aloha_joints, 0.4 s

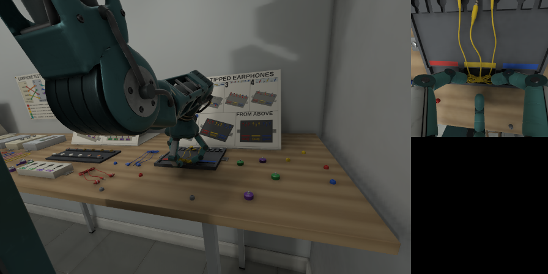R joints -70 10 85 41 -76 117, 135 396 15, -10 3 -99, 65 -76 -9, 44, tips 0 -34 140, 28 16 137, -21 12 135. Torso joints 745. Base. Camera 216 -126 255, -1 96 -30, 100 -2 -10
[-1.217, 0.173, 1.490, 0.718, -1.325, 2.041, 0.29, 0.000, -0.034, 0.140, 0.028, 0.016, 0.137, -0.021, 0.012, 0.135, 0.745, 0.000, 0.000, 0.000]

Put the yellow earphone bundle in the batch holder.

[-1.217, 0.178, 1.476, 0.720, -1.318, 2.035, 0.19, 0.000, -0.029, 0.138, 0.023, 0.013, 0.136, -0.022, 0.012, 0.134, 0.744, 0.000, 0.000, 0.000]
